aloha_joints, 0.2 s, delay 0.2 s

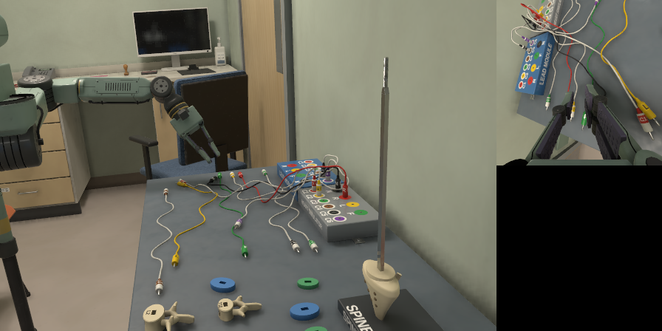R joints -100 101 91 107 52 53 91, 684 237 850, 49 -43 -76, -86 -15 -48, 19. Torso joints 566. Base. Camera 608 -1082 1221, 13 94 -30, 99 -16 -6
[-1.740, 1.767, 1.582, 1.875, 0.916, 0.933, 1.587, 0.16, 0.566, 0.000, 0.000, 0.000]

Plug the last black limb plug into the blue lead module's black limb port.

[-1.628, 1.884, 1.627, 1.828, 0.969, 1.069, 1.669, 0.16, 0.567, 0.000, 0.000, 0.000]
